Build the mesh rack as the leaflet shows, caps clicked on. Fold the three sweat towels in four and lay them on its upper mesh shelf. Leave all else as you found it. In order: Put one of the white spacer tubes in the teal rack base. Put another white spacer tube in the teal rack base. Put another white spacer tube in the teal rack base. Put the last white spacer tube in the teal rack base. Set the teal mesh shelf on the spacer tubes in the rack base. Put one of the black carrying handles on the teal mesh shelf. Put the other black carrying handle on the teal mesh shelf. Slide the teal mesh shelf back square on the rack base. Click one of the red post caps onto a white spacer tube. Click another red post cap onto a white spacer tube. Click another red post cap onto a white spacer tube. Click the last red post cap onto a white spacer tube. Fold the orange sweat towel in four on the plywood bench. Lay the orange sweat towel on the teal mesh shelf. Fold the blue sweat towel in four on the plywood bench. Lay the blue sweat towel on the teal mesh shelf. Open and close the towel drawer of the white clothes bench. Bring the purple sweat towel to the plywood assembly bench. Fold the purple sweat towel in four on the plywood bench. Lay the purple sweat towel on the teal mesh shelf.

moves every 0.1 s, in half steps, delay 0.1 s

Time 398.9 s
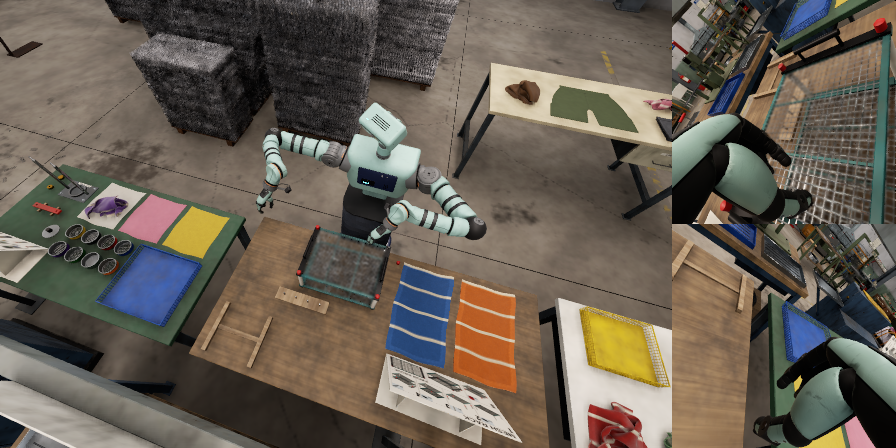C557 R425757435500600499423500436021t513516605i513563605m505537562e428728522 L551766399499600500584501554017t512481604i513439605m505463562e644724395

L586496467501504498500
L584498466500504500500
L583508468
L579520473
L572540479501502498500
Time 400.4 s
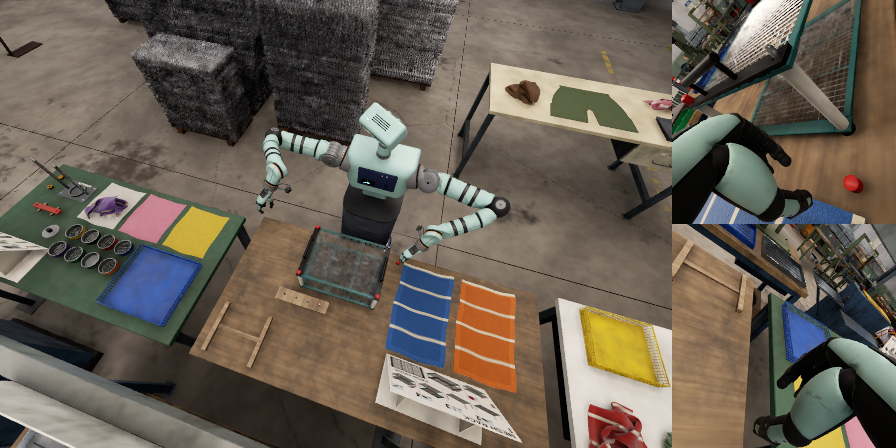C557 R425757435500600499423500436021t513516605i513563605m505537562e428727522 L591806397500600501586500551017t512481604i513439605m505463562e677732423

L494554519
L495536511
L497520507
L500508504
hold
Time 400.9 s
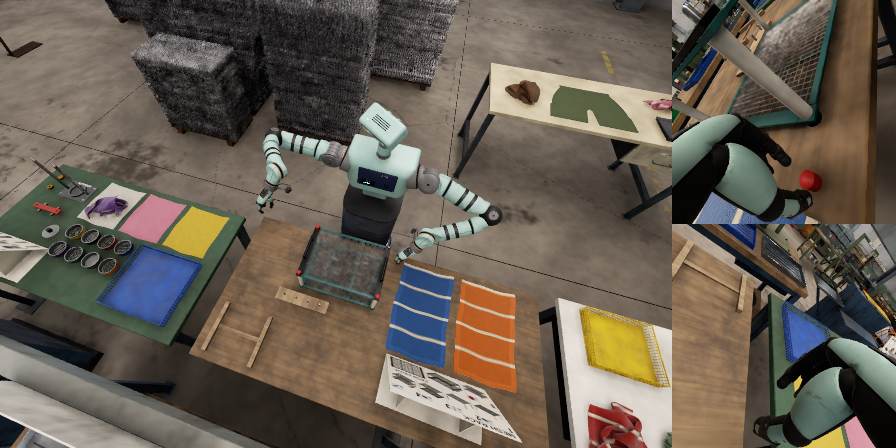C557 R425757435500600499423499436021t513516605i513563605m505537562e428727522 L590819401500600500586500551017t512481604i513439605m505463562e676744423

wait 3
L499498502
hold
hold
L500498500i500499500
L500502500t500499500i500501500
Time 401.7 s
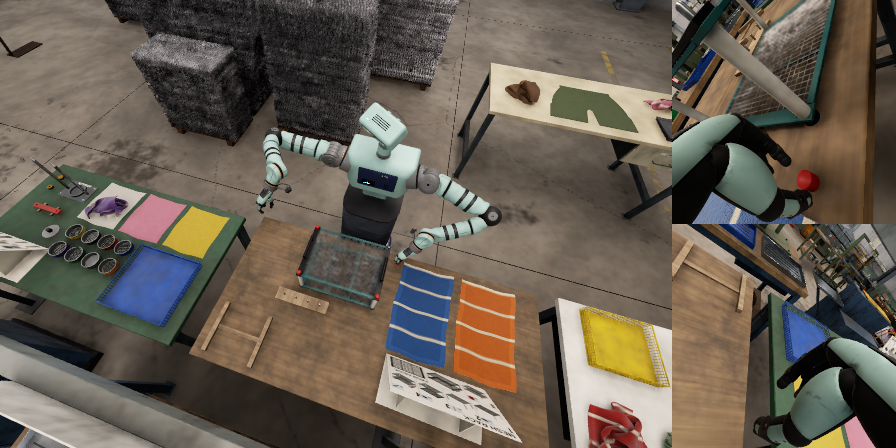C557 R425757435500600499423499436021t513516605i513563605m505537562e428727522 L590820401500600500586500551017t512481604i513439605m505463562e676745422

L499506502t501494499i501505499m500500499
L499510502t501500500i500501500m501500500
L502516501t500497500i500503500
L502516501t500501501i500499501m500500501
L500512500t500499500i500501500
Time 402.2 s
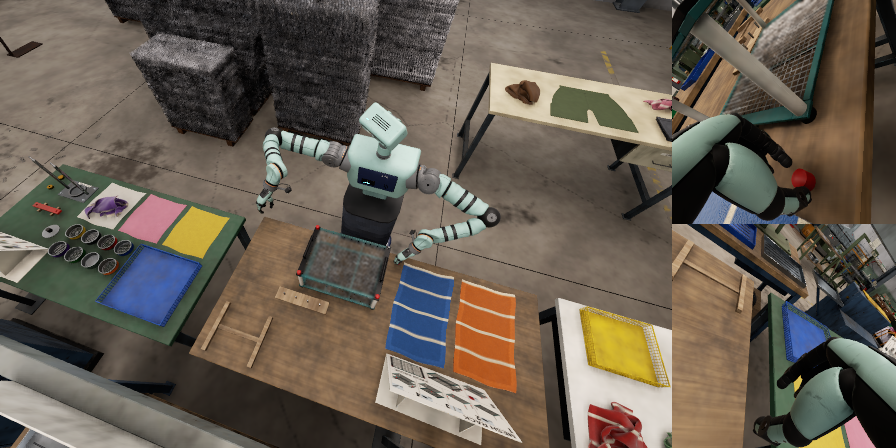C557 R425757435500600499423499436021t513516605i513563605m505537562e428727522 L589823401500600500586500551014t513479604i513441605m506463562e676747422

L500508500t500501500
hold
L502500501
hold
hold
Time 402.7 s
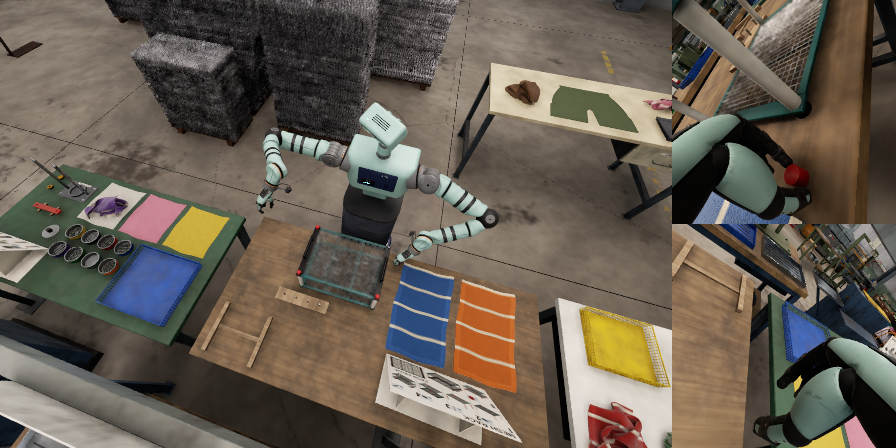C557 R425757435500600499423499436021t513516605i513563605m505537562e428727522 L589825401500600500586500551014t513479604i513442605m505464563e675749422

hold
Lt500495500i500503500
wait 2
Lt500496500i500503500
Lt500496500i500503500
Li500503500
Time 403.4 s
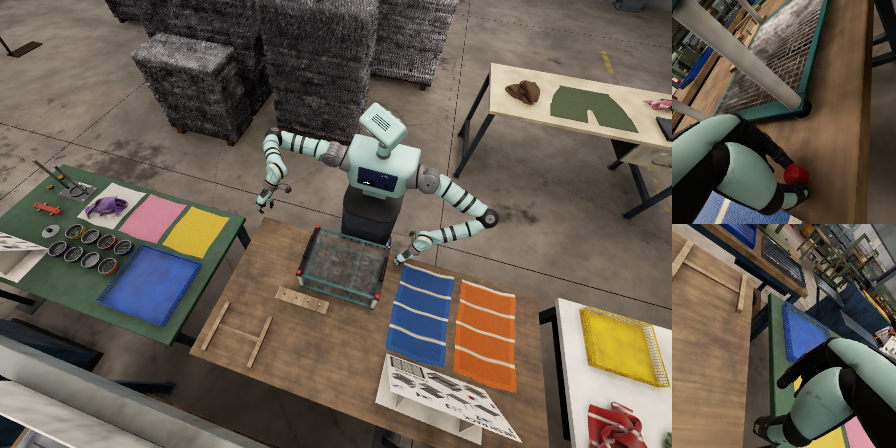C557 R425757435500600499423499436021t513516605i513563605m505537562e428727522 L589825401500600500586500551007t513474604i513445605m505464563e675750422

Lt500498499i500501499
Lt500495498i500505498m500500498
Lt500491497i501509497m500500497
Li501509498
Lt501491497m500500497
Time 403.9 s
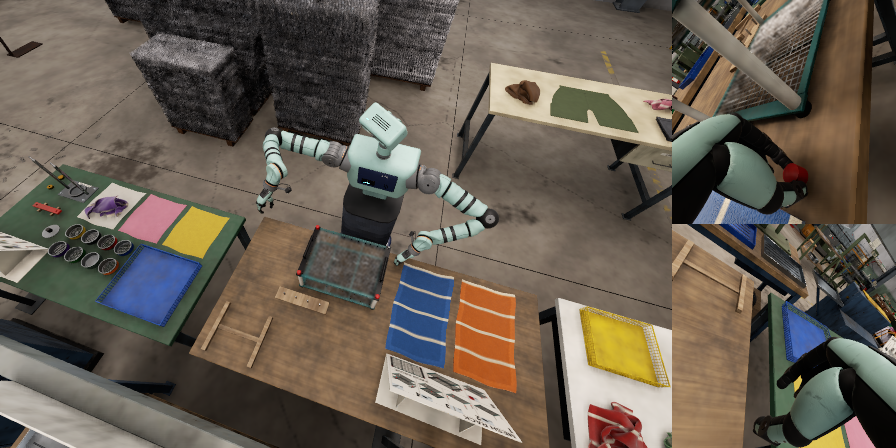C557 R425757435500600499423499436021t513516605i513563605m505537562e428727522 L589825401500600500586500551005t513472604i513447604m505463561e675750422

Lm500500497
hold
Li501509497m500500497
hold
L502490501
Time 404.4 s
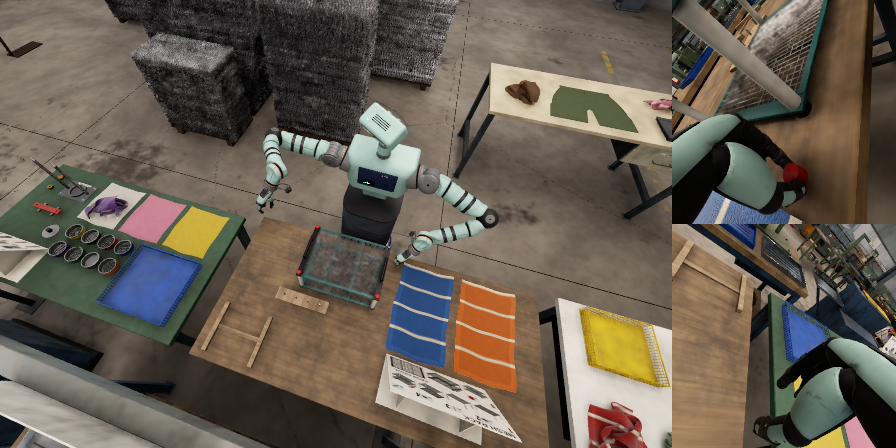C557 R425757435500600499423499436021t513516605i513563605m505537562e428727522 L589825401500600500586500551004t513472604i513447605m505463557e675750422

L503476499m500500498
L504456495500504500500
L506438492500506500500
L506426487499506502500m500499498
L506418485500510500500
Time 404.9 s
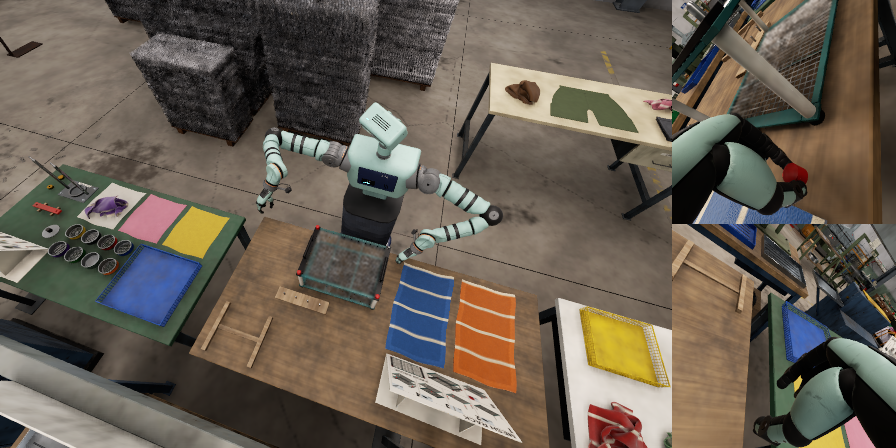C557 R425757435500600499423499436021t513516605i513563605m505537562e428727522 L590816399500600500587500549004t513472604i513447605m505463554e676741422

L504420486500516500500
L499428487500522500500
L495436487500528500500
L494438489500530500500
L491438490502530501500
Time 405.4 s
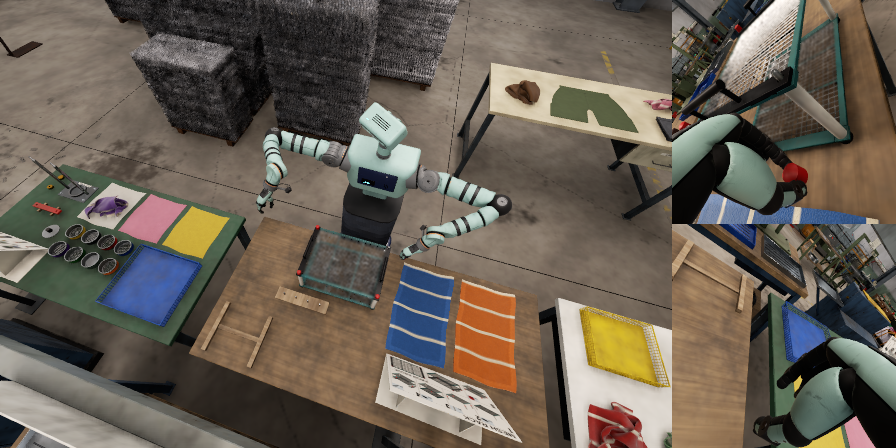C557 R425757435500600499423499436021t513516605i513563605m505537562e428727522 L590796395500600499594500533005t513472604i513447605m505462553e677725424

L491438492502528501500
L480440502500526500500
L459444519500522500500
L445452531500516500500
L437464536502512501500
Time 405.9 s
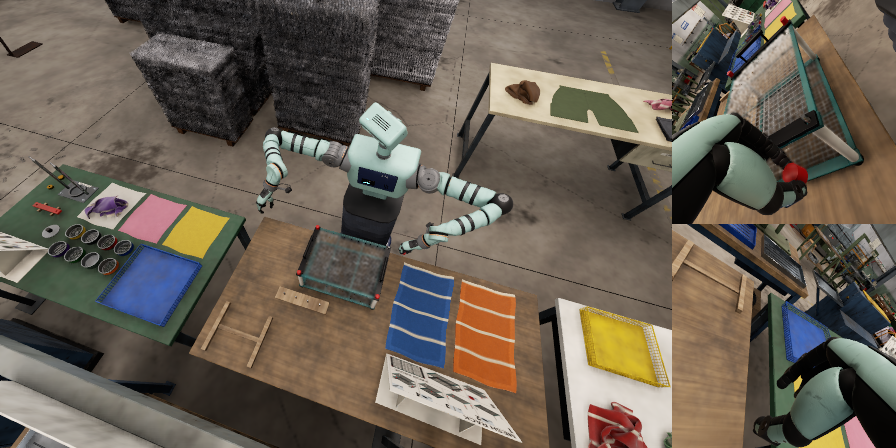C557 R425757435500600499423499436021t513516605i513563605m505537562e428727522 L584780395500600499600500508005t513472604i513447605m505462553e674721421

L441484536502508501500
L455510529499504502500
L472524519
L487522510
L498514506
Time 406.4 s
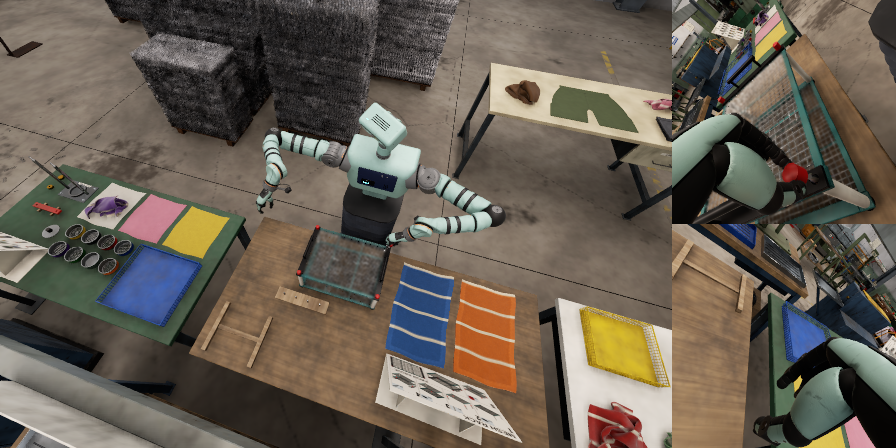C557 R425757435500600499423500436021t513516605i513563605m505537562e428727522 L570779402500600500600500501005t513472604i513447605m505462553e666727410

L500506504e499500497
Le496492498
hold
hold
L502500501
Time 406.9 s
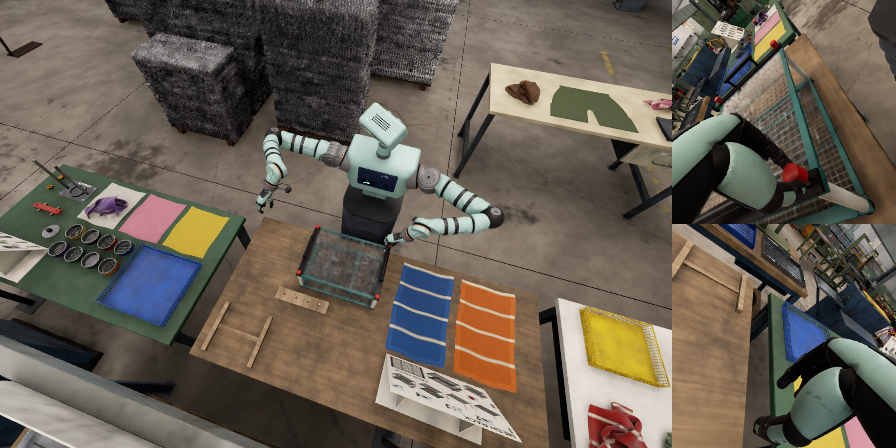C557 R425757435500600499423499436021t513516605i513563605m505537562e428727522 L570781403500600500600500501005t513472604i513447605m505462553e665727409

hold
L501502498
L501504498
hold
L502500501500500500500
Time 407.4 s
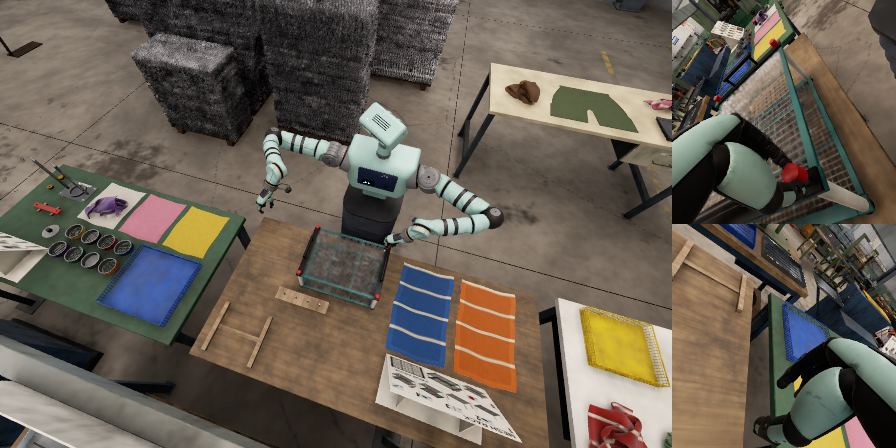C557 R425757435500600499423500436021t513516605i513563605m505537562e428727522 L569782402500600500600500501005t513472604i513447605m505462553e665728409

hold
hold
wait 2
L501500503
L501504503
L502506501
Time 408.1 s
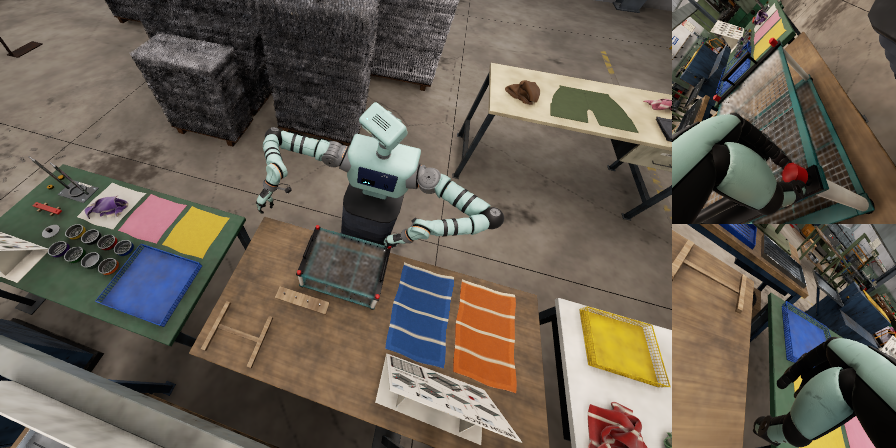C557 R425757435500600499423500436021t513516605i513563605m505537562e428727522 L569782402500600500600500501005t513472604i513447605m505462553e665728408

L502504501
L501504503
hold
L502500501
L502500501
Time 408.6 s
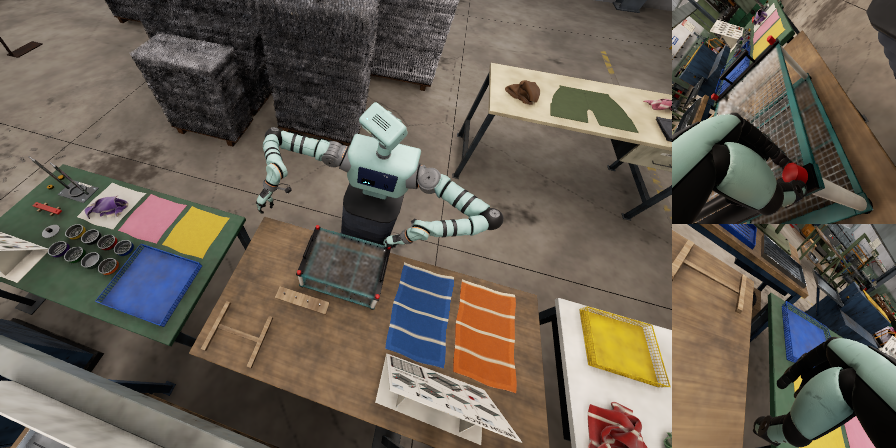C557 R425757435500600499423499436021t513516605i513563605m505537562e428727522 L569784402500600500600500501005t513472604i513447605m505462553e665729408

hold
hold
Lt501493498i501506498
Lt500498500i500502500
Lt500501500i500499500
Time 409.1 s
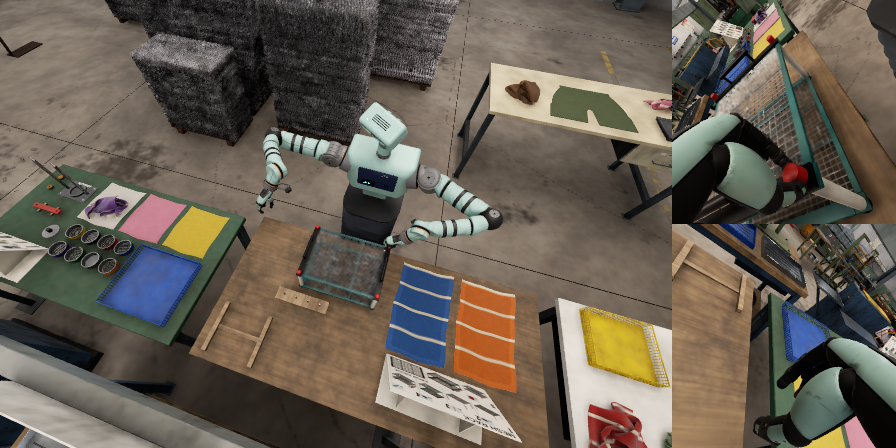C557 R425757435500600499423500436021t513516605i513563605m505537562e428727522 L569784402500600500600500501005t513472604i513447605m505462553e665729408

Lt500501500i500499500
Lt500502500i500498500
Lt500502500i500498500
Lt500503500i500497500
Lt500505500m500501503
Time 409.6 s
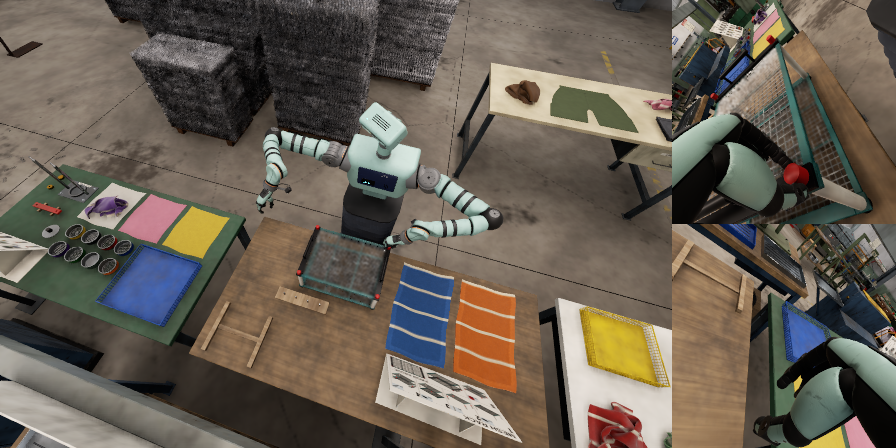C557 R425757435500600499423500436021t513516605i513563605m505537562e428727522 L569784402500600500600500501009t512475604i513444605m505462553e664729408

Li500498500m500501506
Lt500504500i500498500m500502506
Lm500500506
hold
Lm500499503
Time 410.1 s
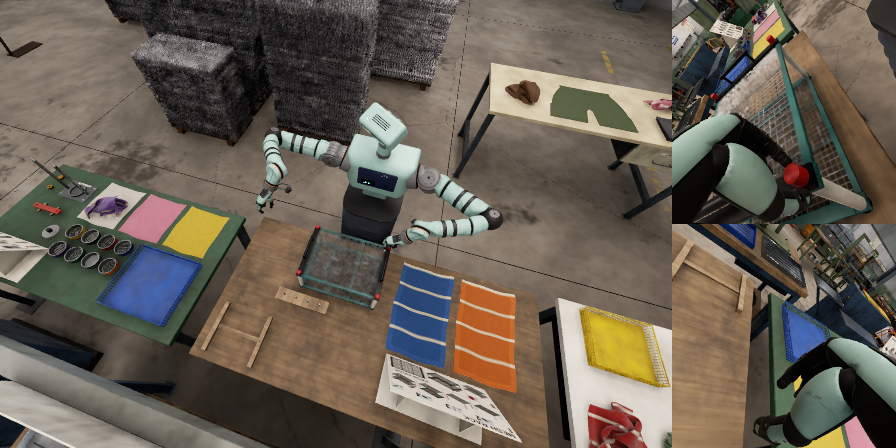C557 R425757435500600499423499436021t513516605i513563605m505537562e428727522 L569784402500600500600500501015t512480604i513441605m506464560e664729408

hold
hold
L501494503
L501488503
L502482501
L502480501
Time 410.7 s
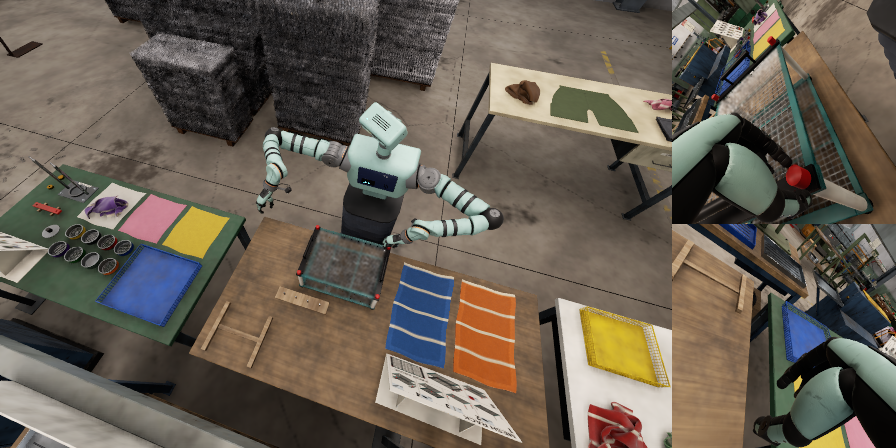C557 R425757435500600499423499436021t513516605i513563605m505537562e428727522 L569783402500600500600500501016t512481604i513441605m506463562e664729408

L506480502
L510482502
L516488503
L521494502
L522498501
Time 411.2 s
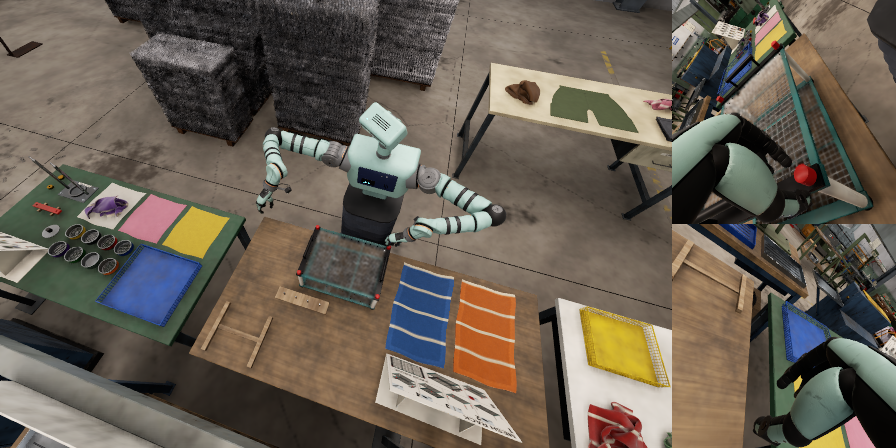C557 R425757435500600499423500436021t513516605i513563605m505537562e428727522 L572779402500600500600500501016t512481604i513441605m506463562e666726410

L517500501
L510502502
L506502501
hold
hold
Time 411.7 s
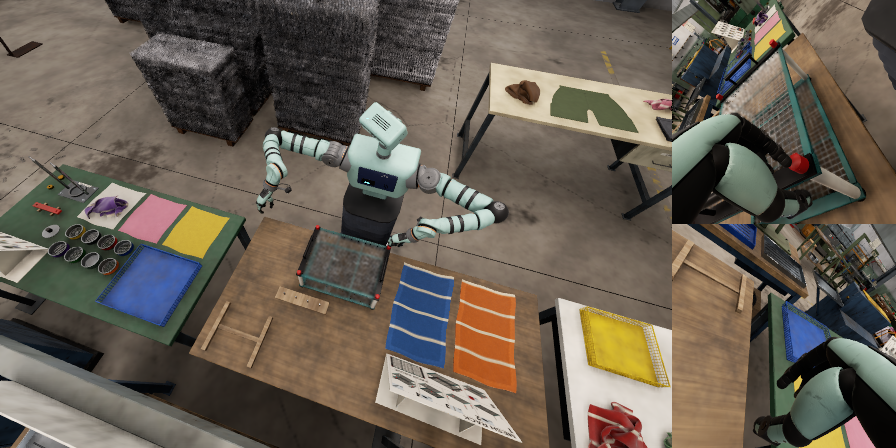C557 R425757435500600499423500436021t513516605i513563605m505537562e428727522 L575780402500600500600500501016t512481604i513441605m506463562e669725414

hold
L501498503
L501502503
L500504500
L500506500
L500508500i500499501
L502510501
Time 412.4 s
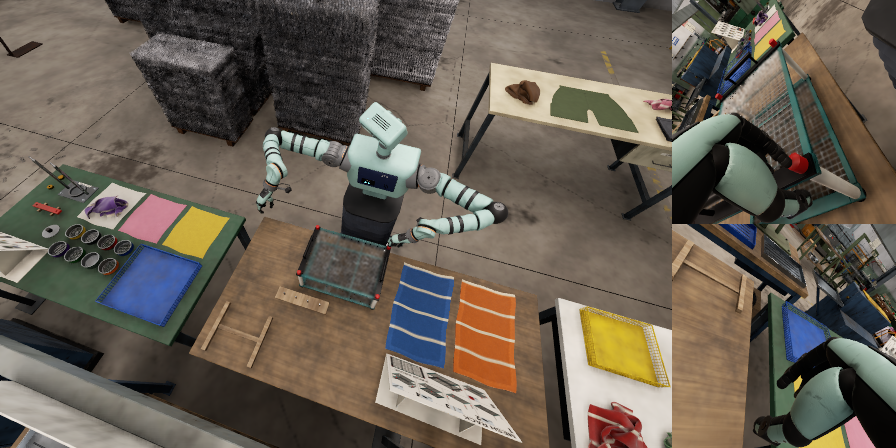C557 R425757435500600499423499436021t513516605i513563605m505537562e428727522 L574781402500600500600500501015t512481604i513442604m506463562e669725413

Li499497501
L503508499i499495501
hold
Li499494502
Li499493502
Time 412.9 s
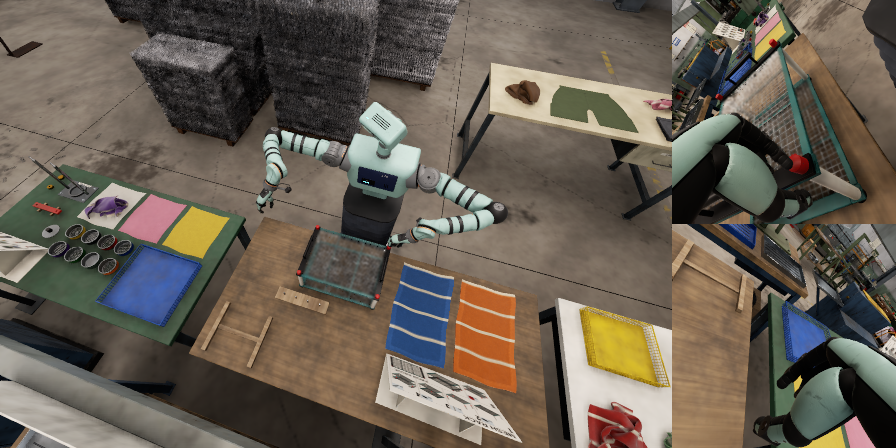C557 R425757435500600499423499436021t513516605i513563605m505537562e428727522 L574781402499600500600501501015t512481604i513444604m506463562e669726413

Li499492502
Li499491502
hold
Li499491501
hold
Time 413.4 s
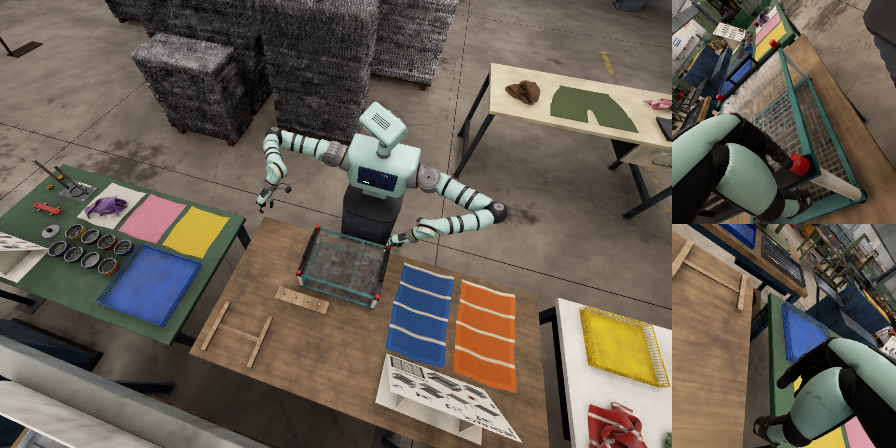C557 R425757435500600499423499436021t513516605i513563605m505537562e428727522 L574781402499600500600501501015t512481604i513443605m506463562e669725413

L501514498i499490501
L499516497
L501516498
Li498488502
Li498487502
hold
Li498486502
Li498485502
L501518498
L499522497i498484501
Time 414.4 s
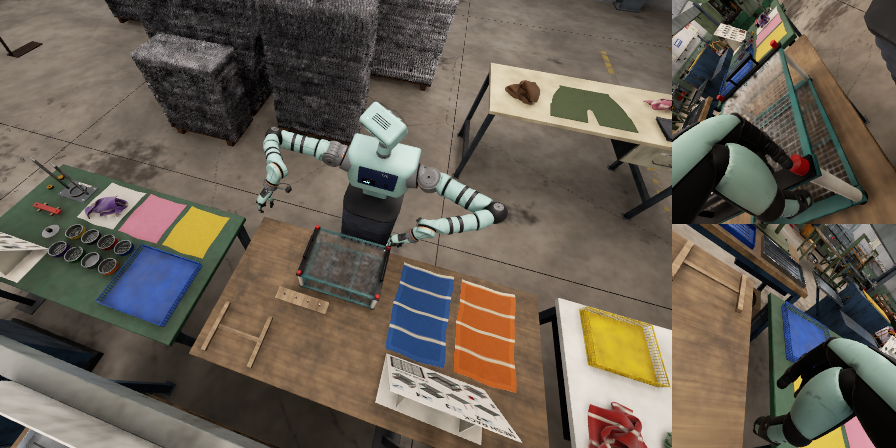C557 R425757435500600499423499436021t513516605i513563605m505537562e428727522 L574781402498600500600502501015t512481604i513444605m506463562e669726413

L498524495i498483501
L500524496i498482501
L502524496i498480502
Li498479502
Li498478502
Li498477502
Li498476502
Li498476502
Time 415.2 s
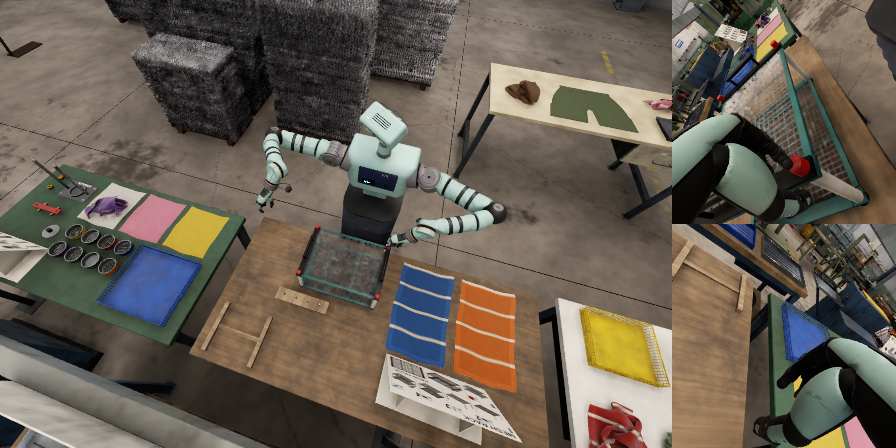C557 R425757435500600499423499436021t513516605i513563605m505537562e428727522 L574781402498600500600502501014t512481604i513445604m506463562e668726413

L498528495
L496532494i498476502
Li498474502
hold
Li497472501
Li497470501
hold
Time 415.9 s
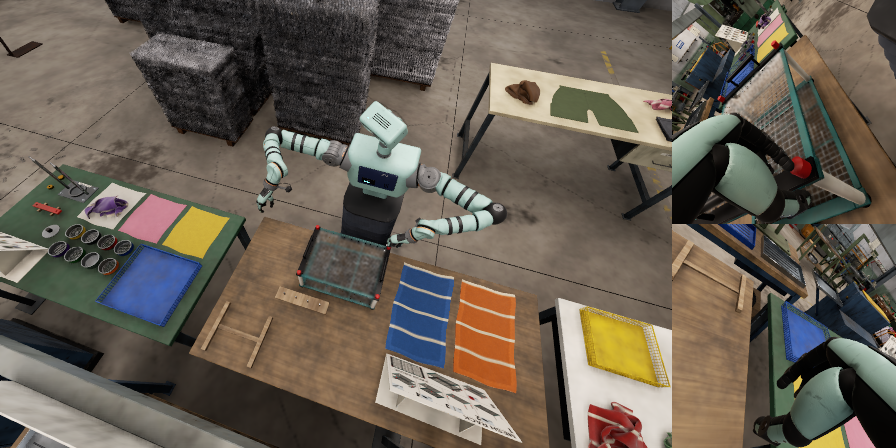C557 R425757436500600499423499436021t513516605i513563605m505537562e428727522 L573781402497600499600503501013t512481604i514447603m506463562e668727412

Li497469501
L502530494i497468501
L502524496
L502516496i497468500
L499508497i497468499
L496502500i497468498
L495496502i499491499
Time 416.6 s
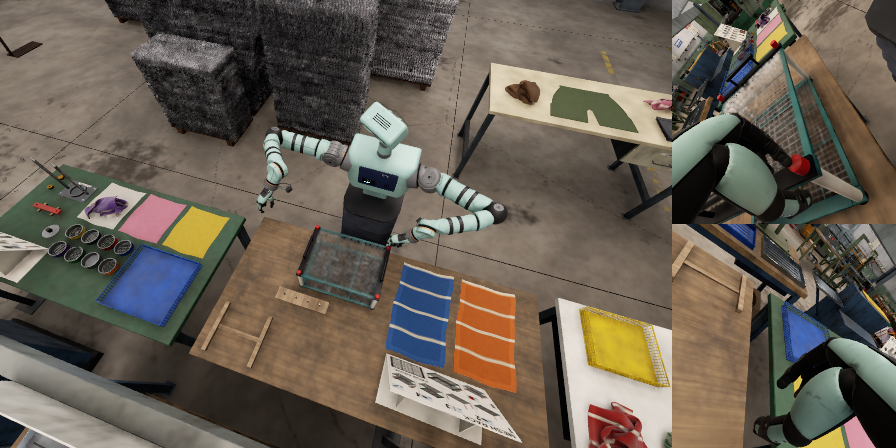C557 R426756435500600499423499436021t513516605i513563605m505537562e428727522 L574781402498600500600502501021t512481604i512431606m506463562e668726412

L499486502i501518501
Li502523502
Li502518500
hold
L502500501
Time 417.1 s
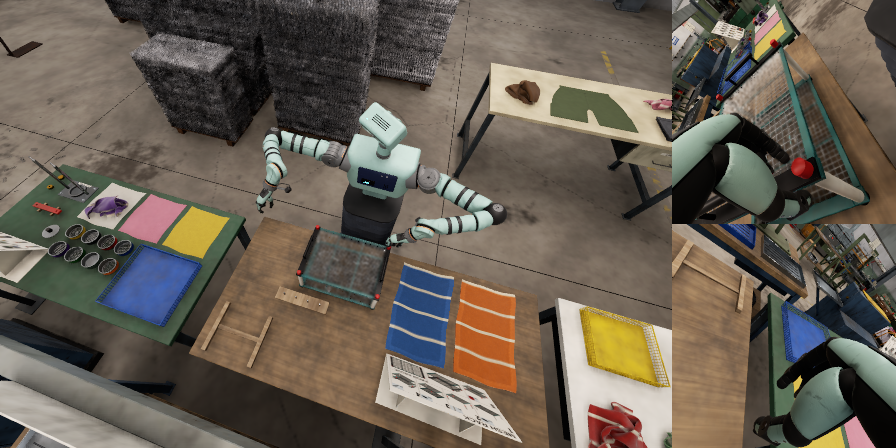C557 R425757435500600499423499436021t513516605i513563605m505537562e428727522 L573780402500600500600500501019t512481604i512437606m506463562e668726412

hold
hold
hold
L503500503
hold
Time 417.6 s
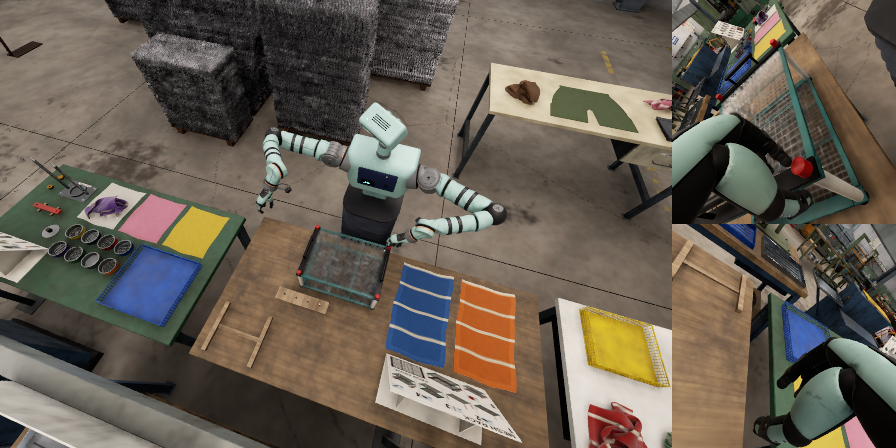C557 R425757435500600499423499436021t513516605i513563605m505537562e428727522 L573780402500600500600500501017t512481604i513440605m506463562e668726412

hold
L495496502
L489496504
L485500504
L483508504
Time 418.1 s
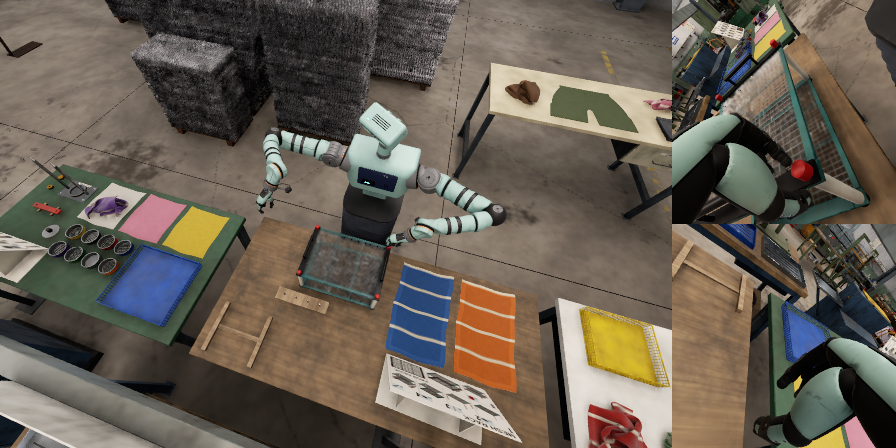C557 R425757435500600499423499436021t513516605i513563605m505537562e428727522 L572780402500600500600500501017t512481604i513440605m506463562e667726411

L490514502
L497516503
L501514503
L504508502
L502502501
